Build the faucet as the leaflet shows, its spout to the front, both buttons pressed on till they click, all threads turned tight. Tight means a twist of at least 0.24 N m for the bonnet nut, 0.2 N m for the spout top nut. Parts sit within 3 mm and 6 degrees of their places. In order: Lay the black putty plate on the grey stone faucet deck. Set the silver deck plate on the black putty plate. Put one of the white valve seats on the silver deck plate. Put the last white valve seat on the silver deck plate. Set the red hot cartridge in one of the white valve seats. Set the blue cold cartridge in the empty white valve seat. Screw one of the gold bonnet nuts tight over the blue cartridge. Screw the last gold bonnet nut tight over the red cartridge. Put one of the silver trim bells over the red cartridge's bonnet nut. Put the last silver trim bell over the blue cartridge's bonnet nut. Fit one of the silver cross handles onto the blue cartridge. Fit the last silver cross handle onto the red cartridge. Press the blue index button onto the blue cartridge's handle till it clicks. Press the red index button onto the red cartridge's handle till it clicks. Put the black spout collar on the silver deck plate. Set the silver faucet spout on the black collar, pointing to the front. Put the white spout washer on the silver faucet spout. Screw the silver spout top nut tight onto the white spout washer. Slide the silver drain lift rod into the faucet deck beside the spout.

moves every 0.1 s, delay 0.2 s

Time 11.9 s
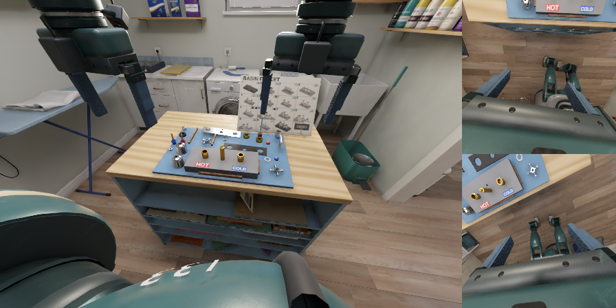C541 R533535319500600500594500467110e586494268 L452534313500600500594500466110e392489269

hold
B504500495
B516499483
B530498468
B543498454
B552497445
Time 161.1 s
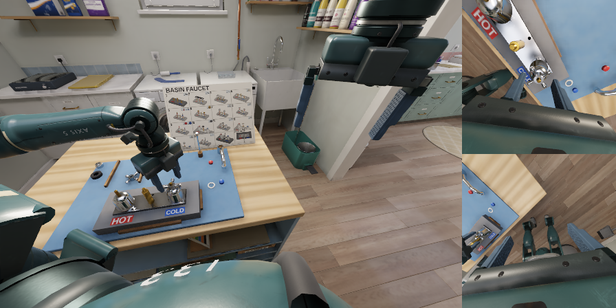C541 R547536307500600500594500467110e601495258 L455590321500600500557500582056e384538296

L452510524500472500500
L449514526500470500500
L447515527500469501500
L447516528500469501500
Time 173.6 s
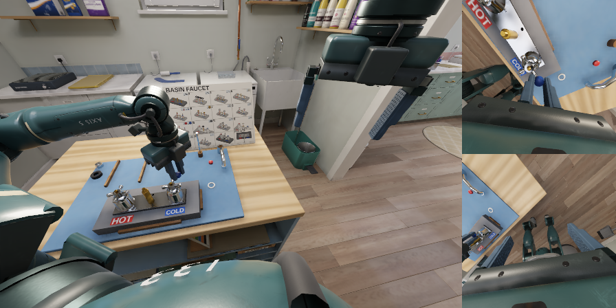C541 R547535307500600500594500467110e602495258 L460586323501600501556499583018e388539301

L498508500
L500503500
hold
hold
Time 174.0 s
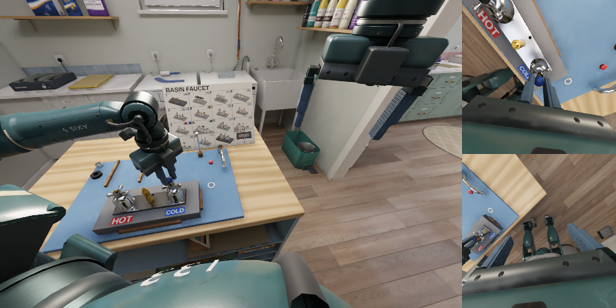C541 R547535307500600500594500467110e601495258 L456588321500600500557500582018e385540297

hold
L500504500
L500507500
L500508500
L500507500
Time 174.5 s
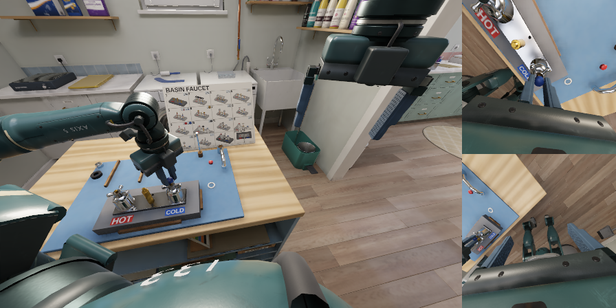C541 R547535307500600500594500467110e601495258 L456589321500600500557500582018e385540297

L500504500
L500504500
hold
hold
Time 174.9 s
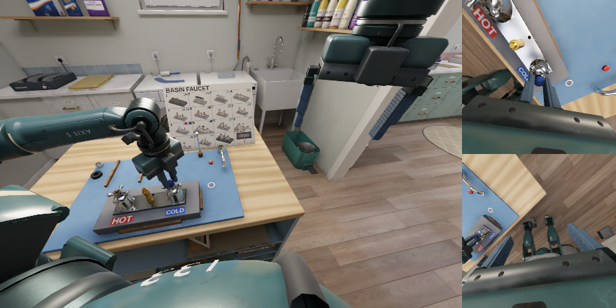C541 R547535307500600500594500467110e601495258 L456592321500600500557500582018e385540297

L500501500500500500510
L500501500500500500508
hold
hold
hold
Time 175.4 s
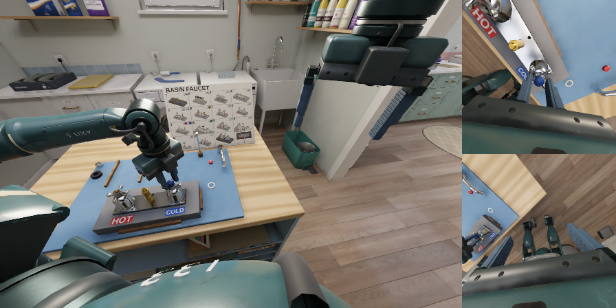C541 R547535307500600500594500467110e601495258 L456592321500600500557500582028e385540297

hold
L500496500
L500492500
L500491500
L500492500
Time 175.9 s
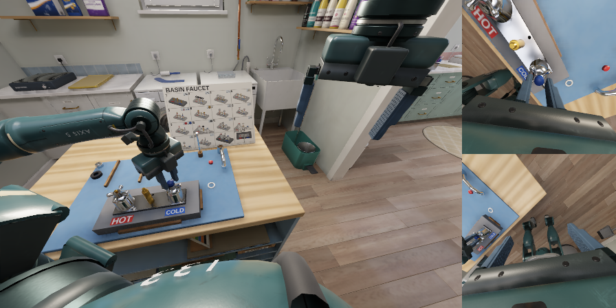C541 R547535307500600500594500467110e601495258 L456591321500600500557500582026e385540297

L501495500
hold
L500500500
L499500500500500500474
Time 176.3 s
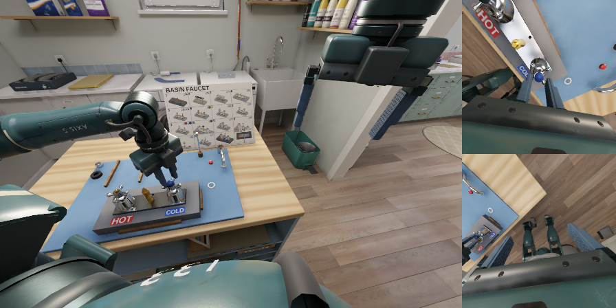C541 R547535307500600500594500467110e601495258 L456588321500600500557500582026e385540297

hold
hold
hold
hold
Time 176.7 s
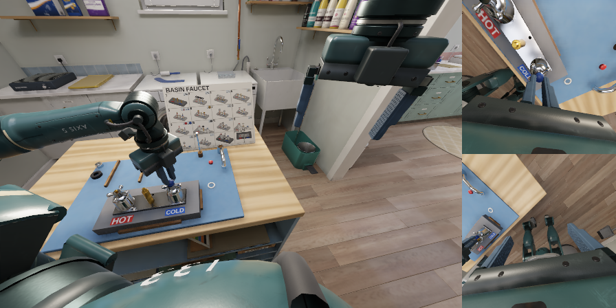C541 R547535307500600500594500467110e601495258 L456588321500600500557500582008e385540297

hold
L500501500
L500505500
L500510500
L500511500
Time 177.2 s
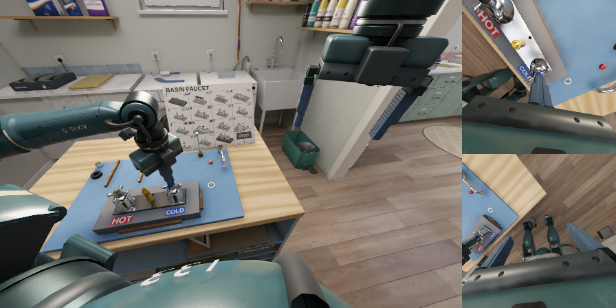C541 R547535307500600500594500467110e601495258 L456588321500600500557500582000e385540297

L500514500
L500515500
L500514500
L500510500
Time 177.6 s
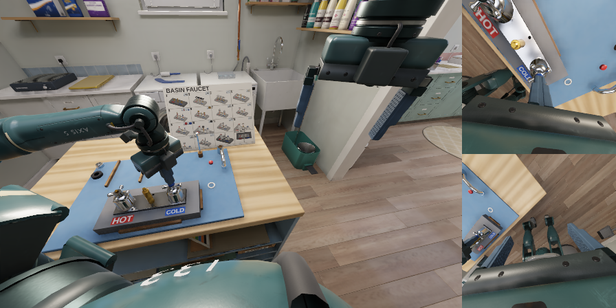C541 R547535307500600500594500467110e601495258 L456590322500600502557499582000e385540297

L500505500
L500500500
L500496500
L501495500
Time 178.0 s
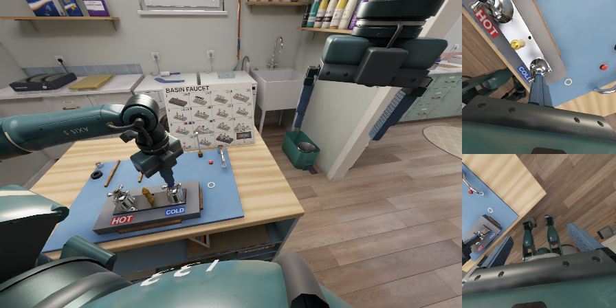C541 R547536307500600500594500466110e601495258 L456590321500600501557499582000e385540297

hold
L500499500
hold
L500499500
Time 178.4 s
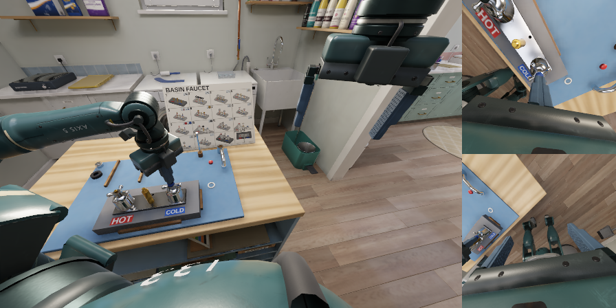C541 R547535307500600500594500467110e601495258 L456588321500600500557500582000e385540297

L500494500
L501488502500500500535
L504487508
Re500500500 L508491517500498500500e509495512
L513503528500496500500
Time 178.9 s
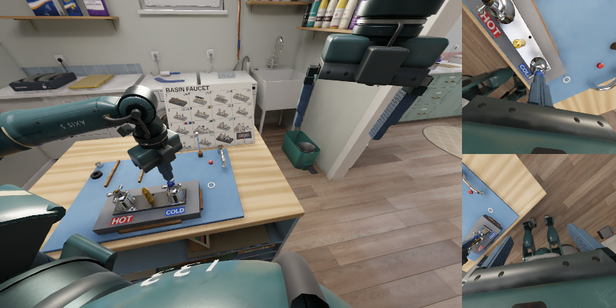C541 R547535307500600500594500467110e601495258 L457585322500600500557500582004e385539297

L517514537500495500500
L520521543500495500500
L521523547500495500500
L522524548500495500500
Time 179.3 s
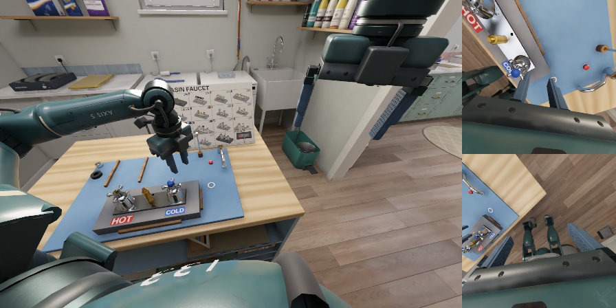C541 R547535307500600500594500467110e601495258 L463587335500600500552500585035e392539305

L522523548501494499500
L522522548501494499500e536506523
L521523545501495500500e536505520
L517525538501496500500
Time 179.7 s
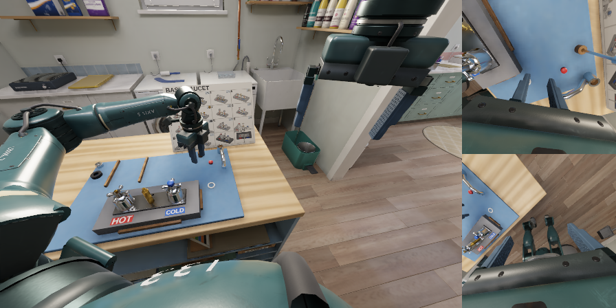C541 R547535307500600500594500467110e601495258 L473597356501600499545500589035e406543316

L512528528501496500500
L506523515
L502517505
L500508501
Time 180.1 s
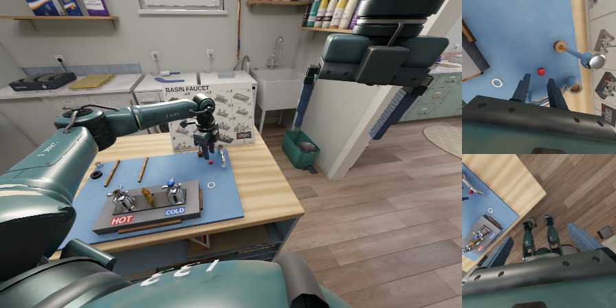C541 R547535307500600500594500467110e601495258 L480608370500600499539500592035e420546323

L500503500
hold
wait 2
L500507499
L500515499
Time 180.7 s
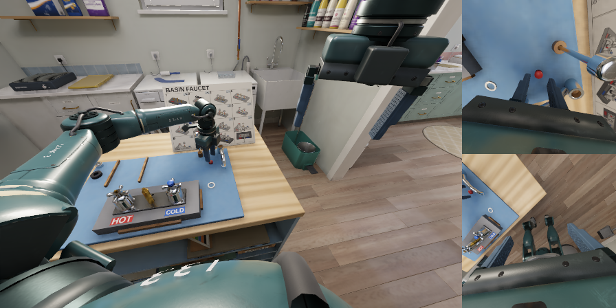C541 R547535307500600500594500467110e601495258 L480611371501600500539500592035e421548324

L500518500
L500515501
L500509500
hold
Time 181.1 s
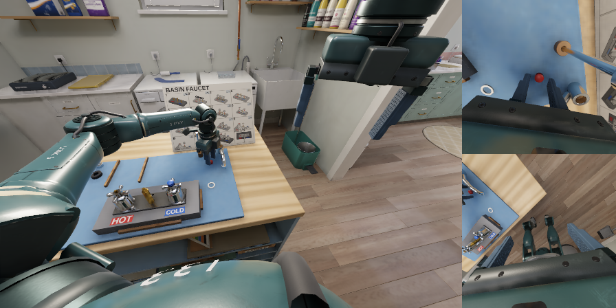C541 R547535307500600500594500467110e601495258 L480616371501600500539500592035e422551324

hold
L499500500500500500479
hold
L500500500
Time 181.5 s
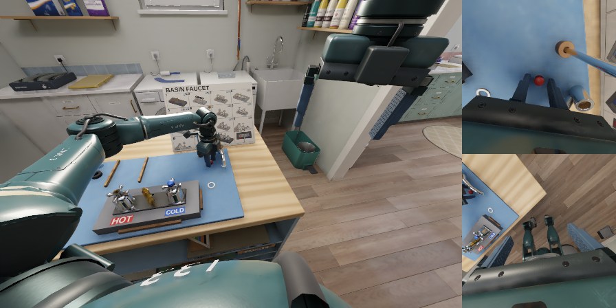C541 R547535307500600500594500467110e601495258 L480619371501600500539500592035e422552324

hold
hold
hold
L500500500500500500494
hold
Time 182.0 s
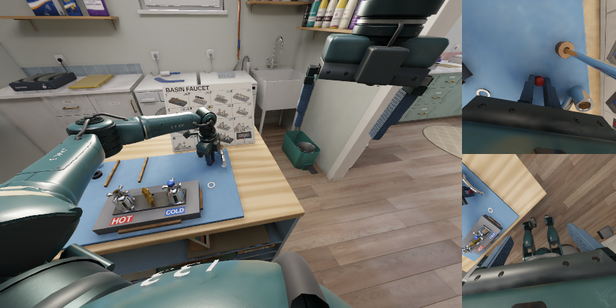C541 R547535307500600500594500467110e601495258 L480619371501600500539500592018e422552324

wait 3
L500493500
L499485499
L496472496
L491463492499501500500
L480463482499502500500
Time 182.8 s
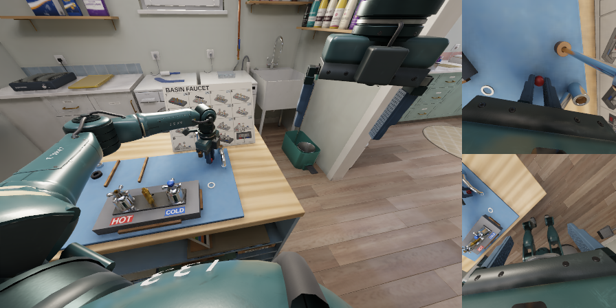C541 R547535307500600500594500467110e601495258 L479614370501600500539499592018e421550323

L470469472500503500500
L463478465500504500500
L460486462499504500500
L459490461499504500500
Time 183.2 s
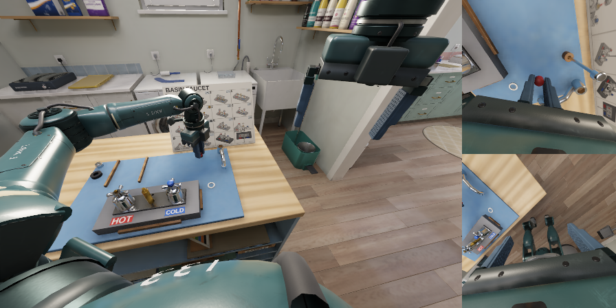C541 R547535307500600500594500467110e601495258 L469599361501600501543499590018e410544319

L458490461499504500500
L458491460499504500500
L459491461500505500500
L458491461500505501500
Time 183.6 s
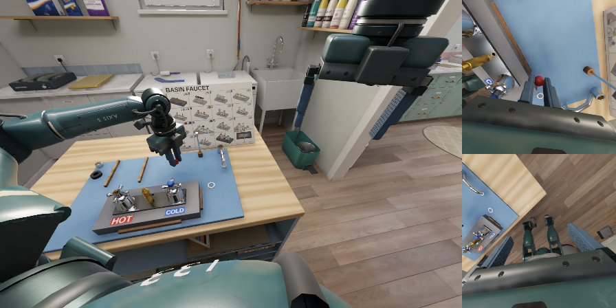C541 R547535307500600500594500467110e601495258 L453594346501600501547499588018e391542303

L458490460499504501500
L459490461499504500500
L461492463499504500500
L467493469499503500500e489499451
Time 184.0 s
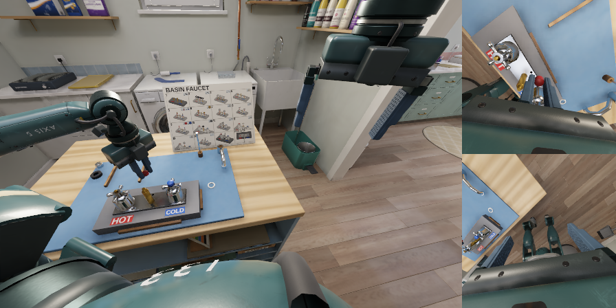C541 R547535307500600500594500467110e602495258 L433589327500600501554499584018e376539281

L476495478500502500500e494503462
L486501487
L494506494499501501500
L498505499
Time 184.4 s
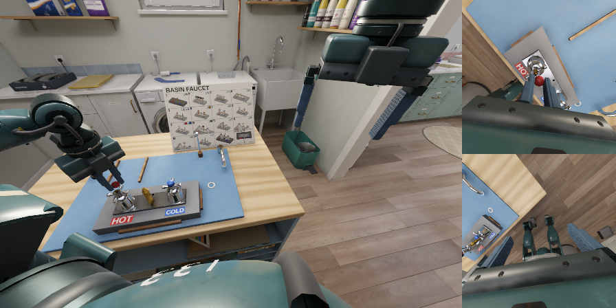C541 R547535307500600500594500467110e602495258 L420587315501600501557498582018e371538259

L499502501500500500500
L500500500
hold
hold
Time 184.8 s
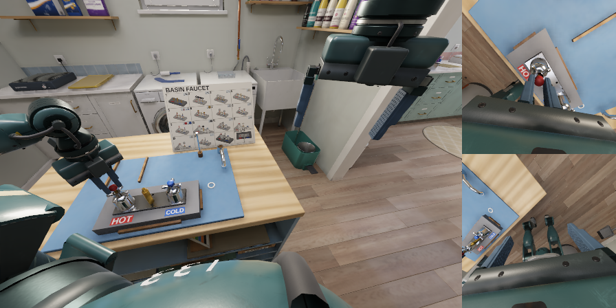C541 R547535307500600500594500467110e601495258 L419589315500600500558499582018e371538257

hold
L500504501
L500507500
L500508500
L500507500
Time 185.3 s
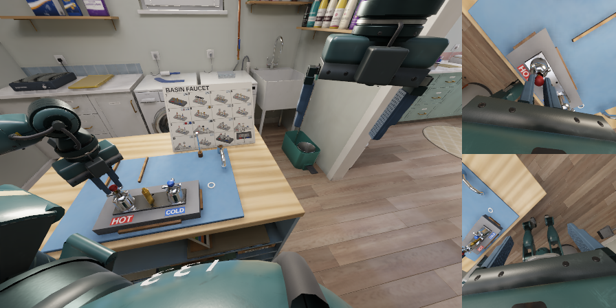C541 R547535307500600500594500467110e601495258 L419589315500600501558499582018e371538257

L500504500
hold
hold
L500501500500500500510
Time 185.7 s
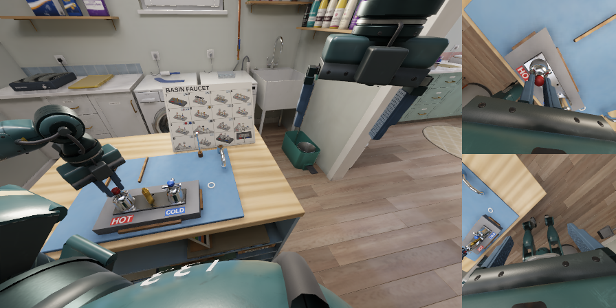C541 R547535307500600500594500467110e601495258 L419592315500600501558499582018e371538257

L500501500500500500508
hold
hold
hold
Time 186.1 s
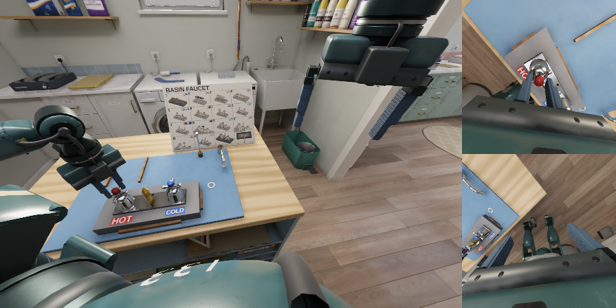C541 R547535307500600500594500467110e601495258 L419592315500600501558499582026e371538257

hold
L500496500
L500492500
L500491500
L500492500
hold
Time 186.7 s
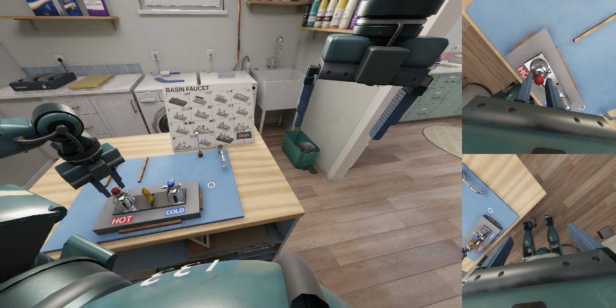C541 R547535307500600500594500467110e601495258 L419590315500600501558499582026e371538257

L500499500
L500500500500500500474
hold
hold
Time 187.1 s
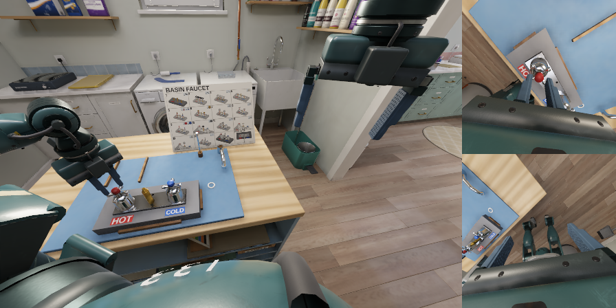C541 R547535307500600500594500467110e601495258 L419588315500600501558499582026e371538257

hold
hold
hold
hold
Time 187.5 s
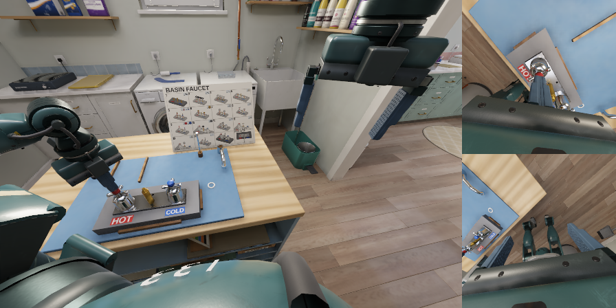C541 R547535307500600500594500467110e601495258 L419588315500600501558499582000e371538257

L500505500
L500510500
L499511500
L499515500
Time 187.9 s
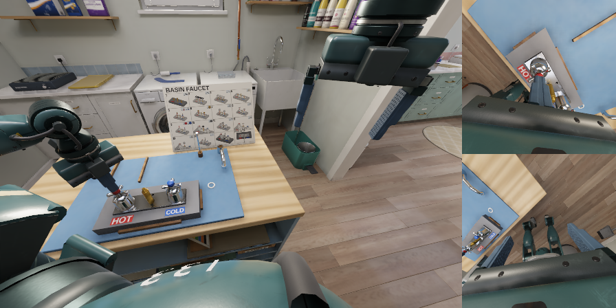C541 R547535307500600500594500467110e601495258 L419589315500600501558499582000e371538257

L499516500
L499514500
L499510500
L500505500
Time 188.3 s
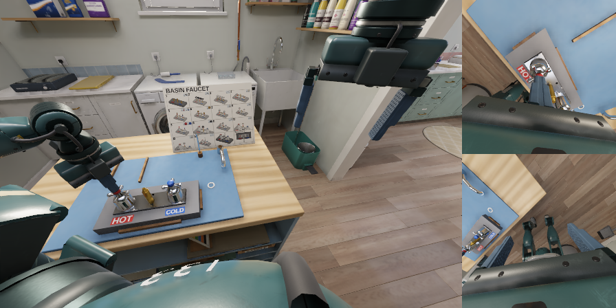C541 R547536307500600500594500467110e601495259 L418590315500600502558498582000e370537257

L500500500
L500496500
L500495500
hold
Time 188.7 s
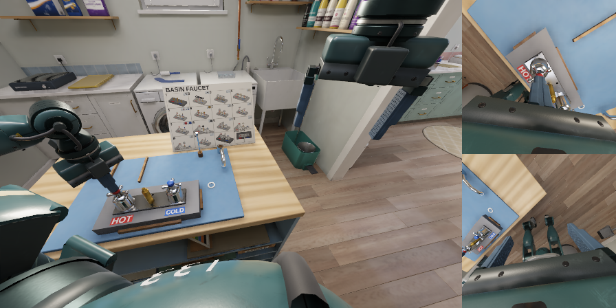C541 R547535307500600500594500467110e602495258 L419589314500600501558499582000e371537256

hold
hold
L499496501500500500540
L497493503500500500540
L489498508500500500540
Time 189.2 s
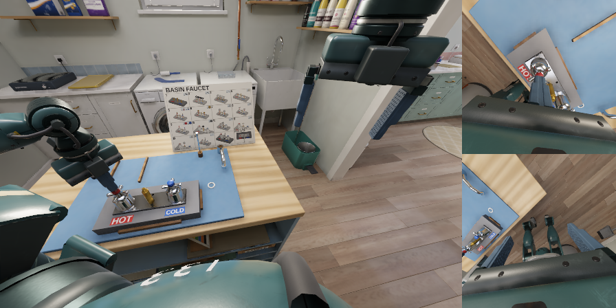C541 R547535307500600500594500467110e601495258 L419588314500600501558499582000e371537256

L479506514500500500540e500503500
L468514522500500500533
L460518529
L455520532
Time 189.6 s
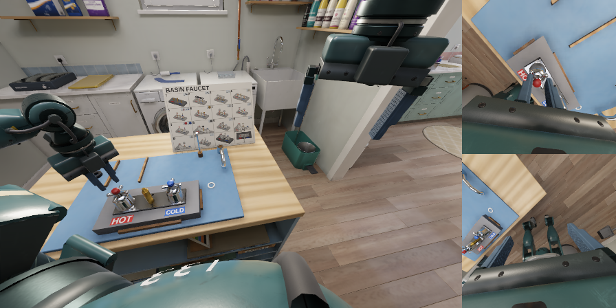C541 R547535307500600500594500467110e601495258 L414588318500600501558499582029e370538257

L453521533
L454520534
L453521534
L453521534
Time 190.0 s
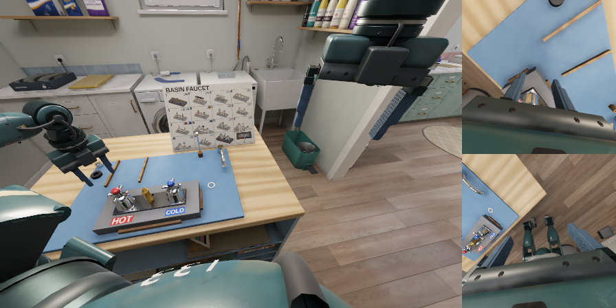C541 R547535307500600500594500467110e602495258 L395596332501600500558499582053e371537260

L454520533
L460517529
L469514523
L480512515
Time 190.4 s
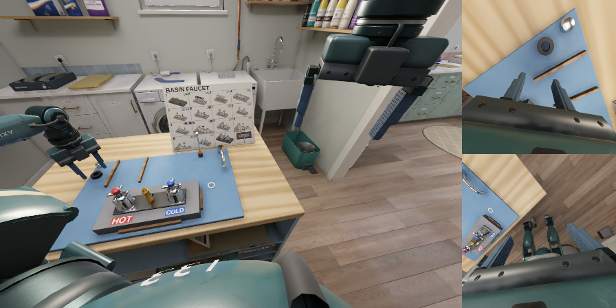C541 R547535307500600500594500467110e602495258 L375605347501600500558499582053e373538272

L491511507
L498507503
L500502501
hold
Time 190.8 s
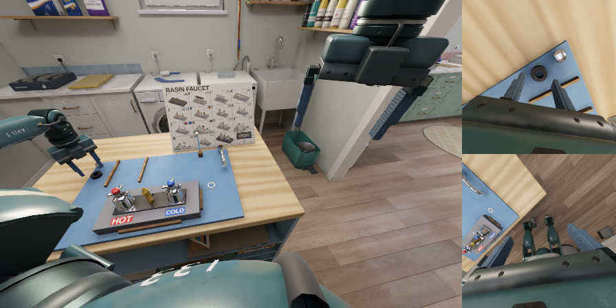C541 R547535307500600500594500467110e601495258 L365611354501600501558499582053e376540281

hold
hold
L500507500
L500514500
L500517500
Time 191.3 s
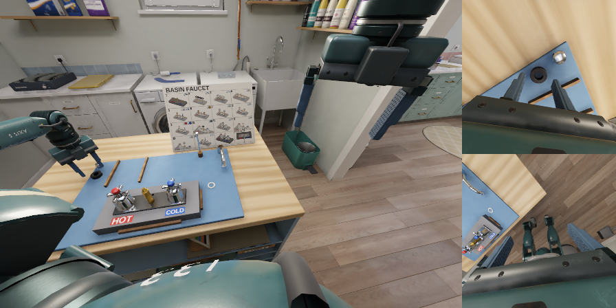C541 R547535307500600500594500467110e601495258 L365612354500600501558499582053e376540281

L500516500
L501510500
L500503500
hold
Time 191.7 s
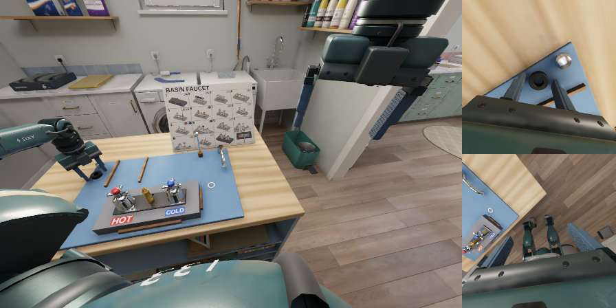C541 R547535307500600500594500467110e601495258 L365619354501600501558499582053e377541283

L500500500499500500478
hold
L500500500500500500500
hold
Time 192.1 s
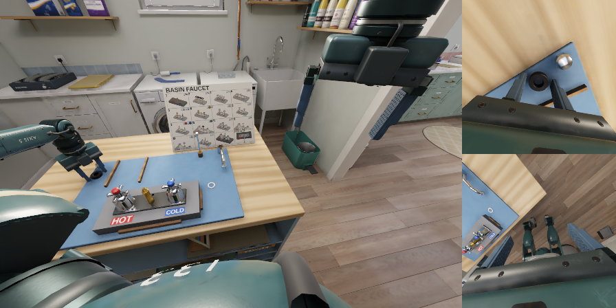C541 R547535307500600500594500467110e601495258 L365619354501600500558500582044e377541283

hold
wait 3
L501494500
L504488498
L514485493
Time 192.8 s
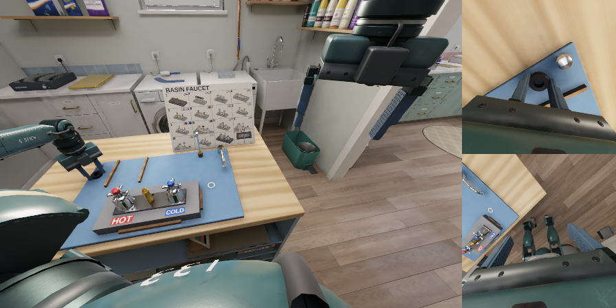C541 R547535307500600500594500467110e601495258 L365619354501600500558499582036e377541283

L526484487
L537479482
L544475478e492497475
L547473476e493499478
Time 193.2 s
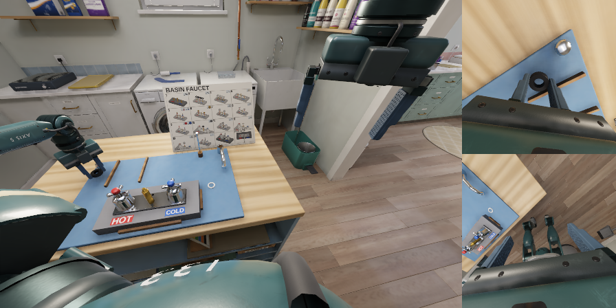C541 R547535307500600500594500467110e602495258 L372613351500600501558499582036e375539278

L548472476e495499482
L548473476e497499488
L549473476e498501493
L549473476
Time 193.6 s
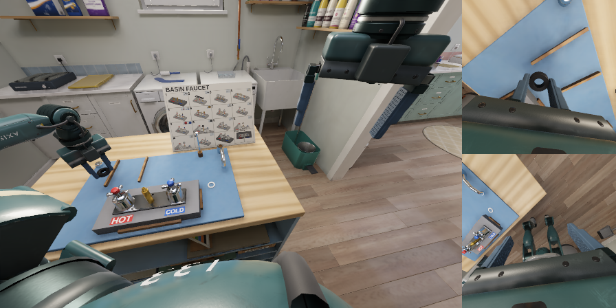C541 R547535307500600500594500467110e601495258 L391601341500600501558499582036e372538268

L548473476
L549473476
L549474477
L546479478
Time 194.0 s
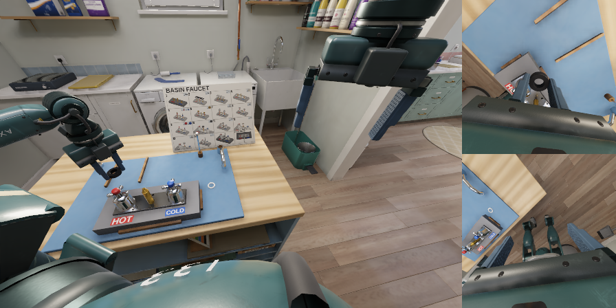C541 R547536307500600500594500467110e602495258 L412589330500600501558499582036e372538266

L542487480
L532505485
L521520490
L510523495
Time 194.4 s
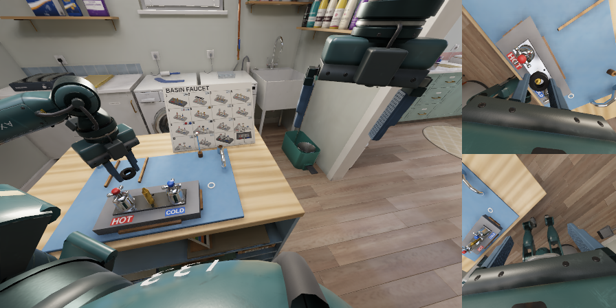C541 R547536307500600500594500467110e601495258 L432580320500600501558500582036e374538273

L503518499
L501510500
L500503500
hold
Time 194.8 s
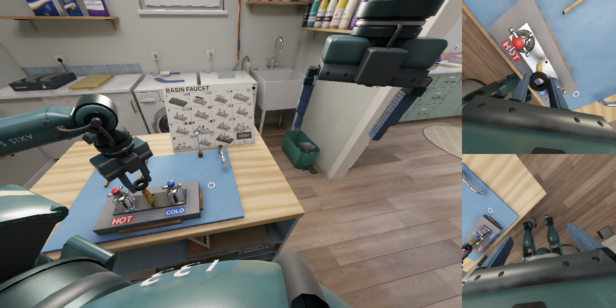C541 R547536307500600500594500467110e602495258 L437589317500600500558500582036e374538276

hold
hold
L500505500
L500511500
L500513500
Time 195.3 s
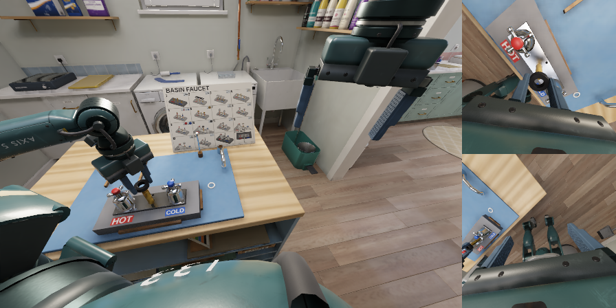C541 R547536307500600500594500467110e602495258 L437590317500600500558500582036e374538276

L500513500
L500516500
L500519500
L500524500
